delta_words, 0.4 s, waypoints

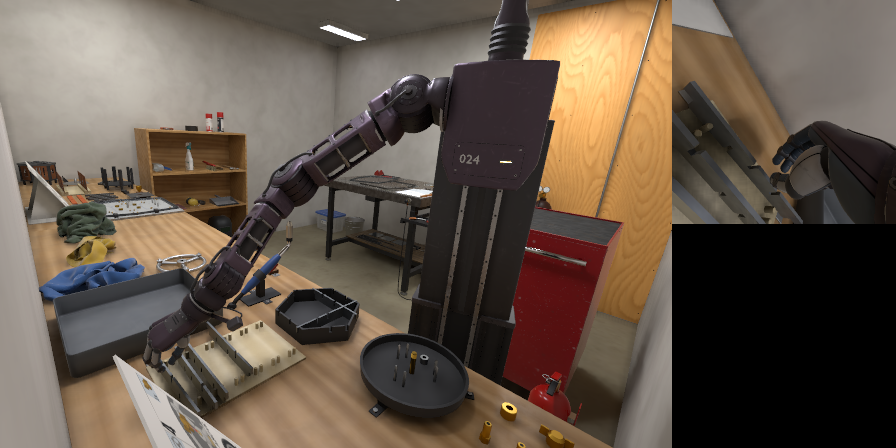R -312 459 540, -27 94 20, -68 -4 -73, 7, tips 12 29 104, 20 49 105, 5 49 106, -8 34 55, -18 32 50. Base. Camera 521, 2 27 96, 100 -6 0

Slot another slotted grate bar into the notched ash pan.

R right 1 down 27 away 3 tipaway 0 open 1t500501500i500500500m499499500r500500499l500500500 B500500500
